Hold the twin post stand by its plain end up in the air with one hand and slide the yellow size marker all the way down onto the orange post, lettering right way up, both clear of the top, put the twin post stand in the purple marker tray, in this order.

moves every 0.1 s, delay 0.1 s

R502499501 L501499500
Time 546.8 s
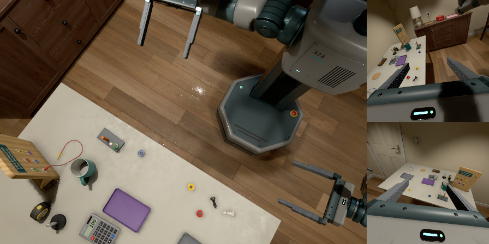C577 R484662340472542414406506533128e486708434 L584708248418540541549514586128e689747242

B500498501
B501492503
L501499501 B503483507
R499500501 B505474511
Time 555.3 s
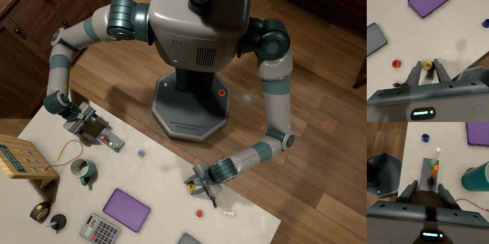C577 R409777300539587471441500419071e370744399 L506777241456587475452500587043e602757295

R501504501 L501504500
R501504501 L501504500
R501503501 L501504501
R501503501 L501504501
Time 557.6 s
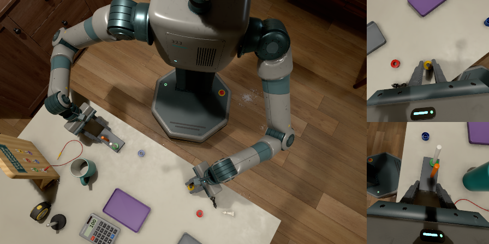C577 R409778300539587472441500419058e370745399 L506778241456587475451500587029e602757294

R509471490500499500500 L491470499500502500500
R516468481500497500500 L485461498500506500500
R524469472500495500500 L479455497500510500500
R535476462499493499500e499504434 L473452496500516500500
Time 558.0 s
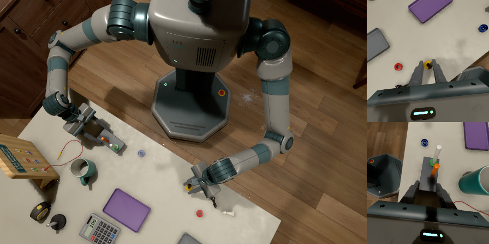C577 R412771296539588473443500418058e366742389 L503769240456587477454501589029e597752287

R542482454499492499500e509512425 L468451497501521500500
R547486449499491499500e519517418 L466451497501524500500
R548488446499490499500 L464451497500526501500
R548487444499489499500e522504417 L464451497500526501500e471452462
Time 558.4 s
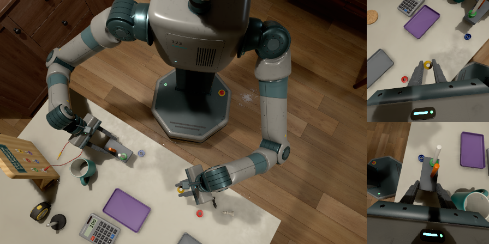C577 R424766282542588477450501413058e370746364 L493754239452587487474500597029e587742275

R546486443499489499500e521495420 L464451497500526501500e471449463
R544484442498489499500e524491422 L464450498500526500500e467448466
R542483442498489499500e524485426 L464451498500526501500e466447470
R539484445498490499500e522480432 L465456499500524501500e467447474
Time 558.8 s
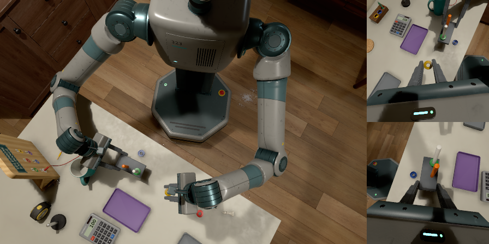C577 R438762263544588482461501408058e377744339 L481739238451587502503500600029e577726264

R534485450499491500500 L466463500499521501500
R527487461499493500500 L468477503499516501500
R519490473 L469490505499511501500
R512493485499498499500 L474501506
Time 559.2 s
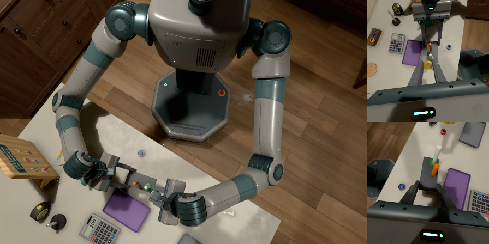C577 R448758248546588487470501404058e383738323 L470729237452587513525500597029e568714259

R506496493499499499500 L478507506
L485508505
L491506504500500500500
R501498501
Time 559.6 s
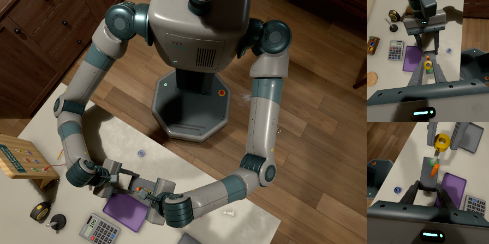C577 R450757245546588487472500404058e385738321 L463731239452587514528500596029e563714259

hold
hold
hold
L496500502
L491501504
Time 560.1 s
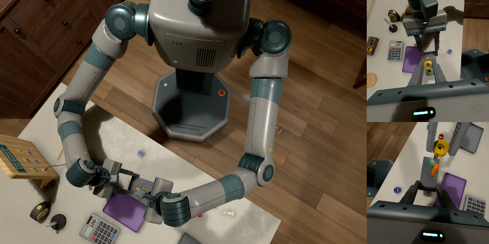C577 R450757245546588487472500404058e385738321 L462731239452587514528500596029e562714260

L485503506
L482504507
L485505506
L490505504
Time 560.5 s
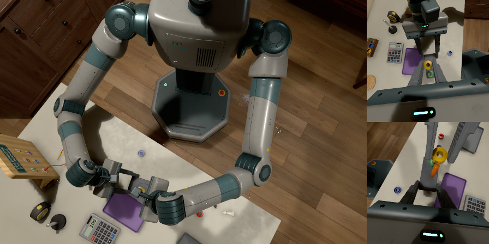C577 R450757245546588487472500404058e385738321 L457733241452587514529500596029e558714260

L496505502
L499506501
hold
L501503501
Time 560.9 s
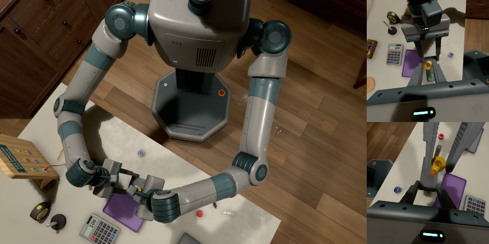C577 R450757245546588487472500404058e385738321 L455735241452587514528500596029e557715260

hold
hold
hold
L501507501
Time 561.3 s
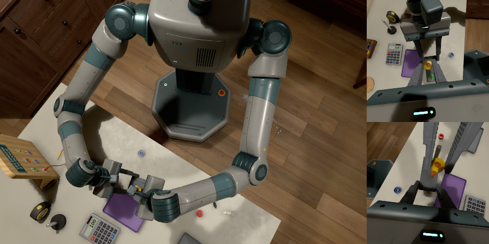C577 R450757245546588487472500404058e385738321 L455735241452587514528500596029e558716260

L501516501
L501528501
L501536501
L502539501
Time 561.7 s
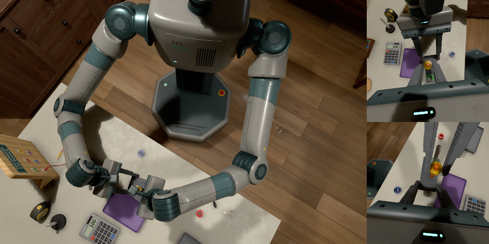C577 R450757245546588487472500404058e385738321 L455743241452587514528500596029e559719262

L502538501e502523510
L501529501
L501520501
L501510501
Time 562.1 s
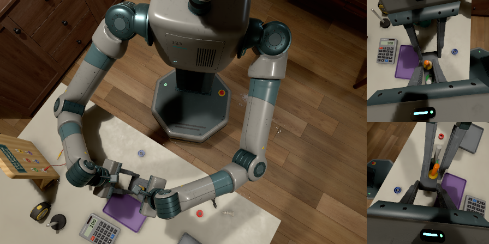C577 R450757245546588487472500404058e385738321 L455753241452587514528500596029e560726265

hold
hold
hold
L501499501500500500513
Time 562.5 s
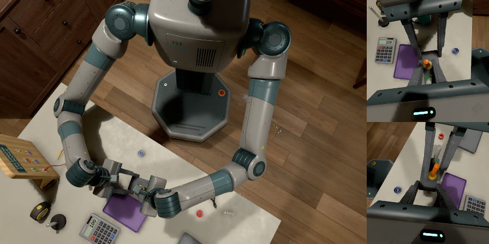C577 R450757245546588487472500404058e385738321 L455754241452587514528500596029e560726265

hold
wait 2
L501498501
L504495500
L508489499
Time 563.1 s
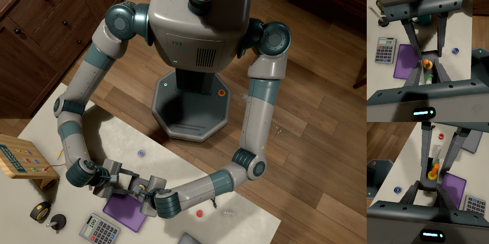C577 R450757245546588487472500404058e385738321 L455754241452587514528500596042e560726265

L515479497
L521470495
L527461494
L529457492500500500528
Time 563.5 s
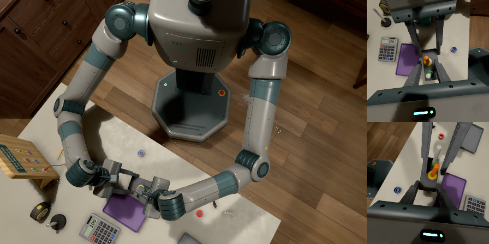C577 R450757245546588487472500404058e385738321 L461747239452587514528500596042e564723263

L528458493
R501498500 L524464493
R497500496500502499500 L516474495
R492503490500504499500 L510484497
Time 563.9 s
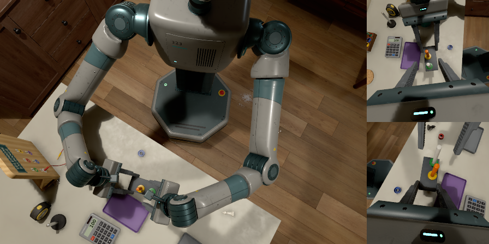C577 R450758245546588487471500404058e385738321 L468735237452587514528500596070e569716260

R483509479499507499500 L505492499
R474514469499510500500
R465519460499513500500
R461521457499515500500
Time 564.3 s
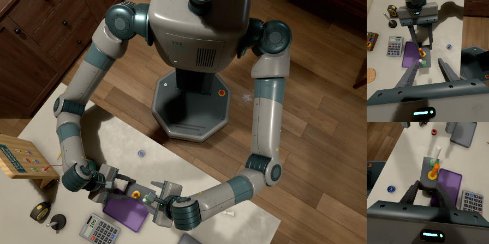C577 R443762237545587482463501407058e384738321 L469733236452587514528500596070e569715259

R462520460499515500500
R468516467499513500500
R477510478499510500500
R487505488
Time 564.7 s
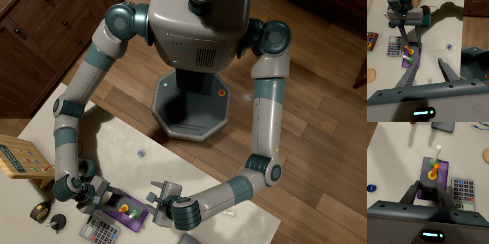C577 R432768225543587476450501413058e385737320 L469733236452587514528500596070e569715259

R494501495
hold
R500499500
hold
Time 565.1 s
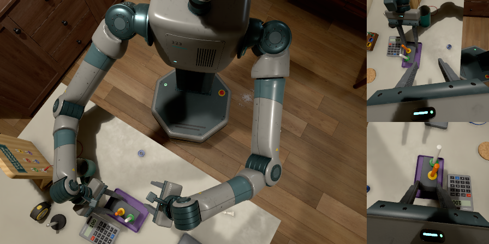C577 R430769224542587475448500415058e385737320 L469733236452587514528500596070e569715259

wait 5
R502497501
hold
hold
hold
R501504501
R500510500e506507501
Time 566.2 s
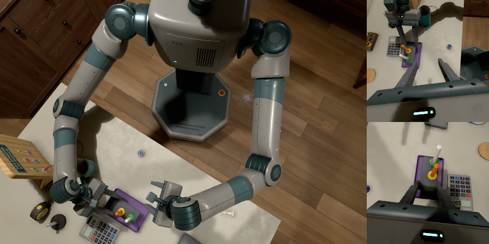C577 R431769224542587475448500415058e385737320 L469733236452587514528500596070e569715259

R500518500
R500520500
R500518500499501500500
R500513501
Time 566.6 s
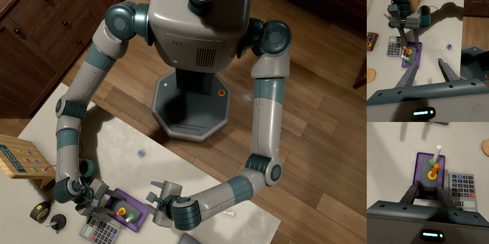C577 R430775223542587475448500415058e386740321 L469733236452587514528500596070e569715260

R501507501
R501503501
hold
hold
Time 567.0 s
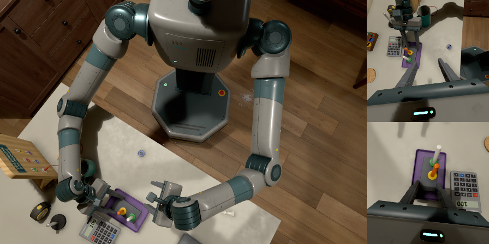C577 R430778223541587474447500415058e386741322 L469733236452587514528500596070e569715260

hold
R501499501500500500510
hold
hold
hold
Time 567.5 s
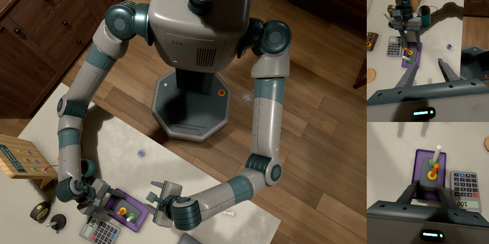C577 R430778223541587474447500415068e386741322 L469733236452587514528500596070e569715260

R500496501
R499492502
R496484504
R493474506
R489463508500500501522
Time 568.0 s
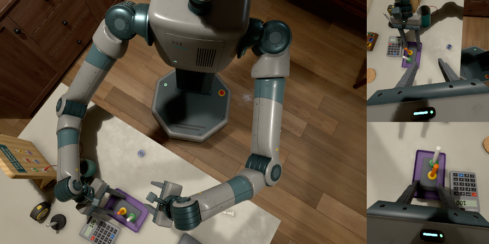C577 R429774224542587474447500415068e385739322 L469733236452587514528500596070e569715260

R487452510
R485444511
R484440511e487476493
R485443511
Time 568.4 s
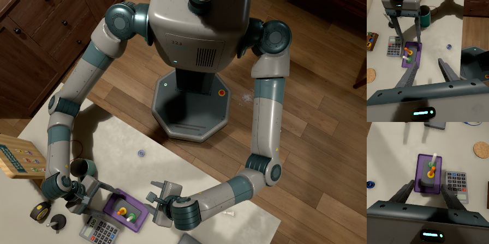C577 R424758227541587474447499415090e380732321 L469733236452587514528500596070e569715260

R489452509
R492465507
R496479505
hold
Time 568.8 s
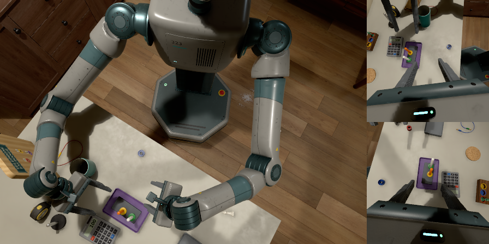C577 R421746229541588474447499415090e377727320 L469733236452587514528500596070e569715260

hold
hold
R501498501
hold
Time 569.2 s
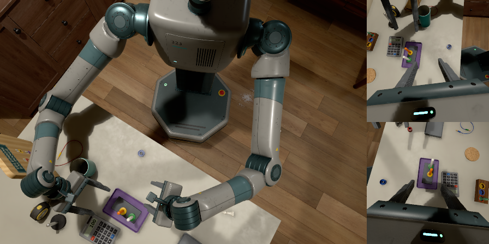C577 R421745229541588474447500415090e377727320 L469733236452587514528500596070e569715260

hold
hold
hold
hold
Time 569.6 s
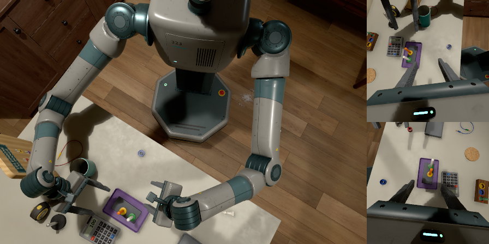C577 R421745229541588474447500415090e377727320 L469733236452587514528500596070e569715260

hold
hold
hold
hold
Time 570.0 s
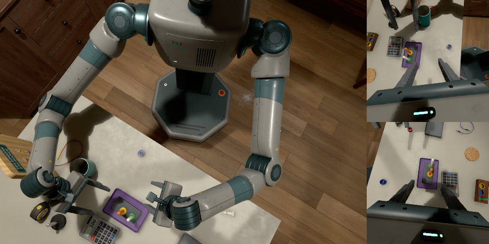C577 R421745229541588474447500415090e377727320 L469733236452587514528500596070e569715260

done
